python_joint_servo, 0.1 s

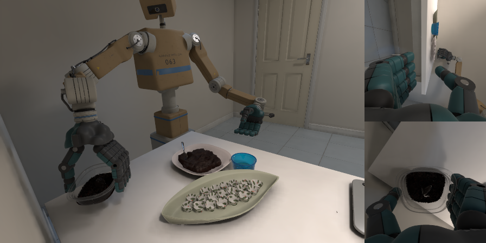R joints 10 65 71 59 -79 -63, 454 -705 81, 16 -13 -98, 66 75 1, 130, tips 0 -80 181, 43 77 184, 14 77 184, -14 77 184, -43 77 184. L joints 26 11 50 92 -82 76, 548 45 28, 10 -97 -21, 3 -20 98, 53, tips 0 41 181, 43 -38 184, 14 -38 184, -14 -38 184, -43 -38 184. Torso joints 520. Camera 971 -837 403, -68 66 -33, 72 69 -8
right.servo_j([0.172, 1.132, 1.233, 1.027, -1.377, -1.098])
right.gripper.move(0.130)
right.move_thumb(0.000, -0.080, 0.181)
right.move_index(0.043, 0.077, 0.184)
right.move_middle(0.014, 0.077, 0.184)
right.move_ring(-0.014, 0.077, 0.184)
right.move_little(-0.043, 0.077, 0.184)
left.servo_j([0.452, 0.197, 0.870, 1.613, -1.424, 1.324])
left.gripper.move(0.053)
left.move_thumb(0.000, 0.041, 0.181)
left.move_index(0.043, -0.038, 0.184)
left.move_middle(0.014, -0.038, 0.184)
left.move_ring(-0.014, -0.038, 0.184)
left.move_little(-0.043, -0.038, 0.184)
torso.move(0.520)

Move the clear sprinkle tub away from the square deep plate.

right.servo_j([0.198, 1.089, 1.121, 0.969, -1.335, -1.064])
right.gripper.move(0.115)
right.move_thumb(0.000, -0.070, 0.183)
right.move_index(0.043, 0.073, 0.185)
right.move_middle(0.014, 0.073, 0.185)
right.move_ring(-0.014, 0.073, 0.185)
right.move_little(-0.043, 0.074, 0.185)
left.servo_j([0.453, 0.197, 0.868, 1.614, -1.425, 1.323])
left.gripper.move(0.054)
left.move_thumb(0.000, 0.041, 0.180)
left.move_middle(0.014, -0.038, 0.183)
left.move_ring(-0.014, -0.038, 0.183)
left.move_little(-0.043, -0.038, 0.183)
